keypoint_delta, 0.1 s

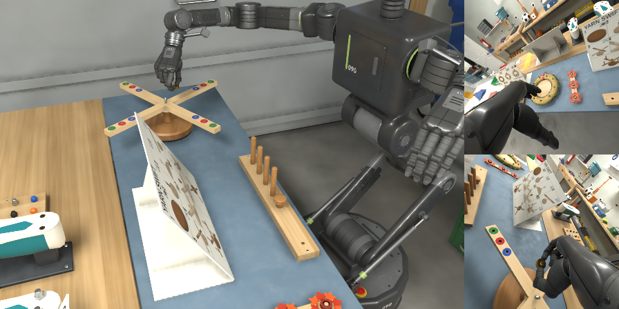R -190 656 1309, 1 100 0, -28 0 -96, 8, tips 17 30 107, 18 62 108, 6 45 66, -10 42 58, -22 41 53. L 362 468 652, -1 100 0, 70 0 71, 96, tips 15 12 123, 21 -106 124, 4 -106 125, -13 -107 122, -28 -104 102. Base. Camera 852, 0 58 82, 100 0 0

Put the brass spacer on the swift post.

R468504540495500494501500510t500504498i501495498m500500499r500501499l501500499 L500500500
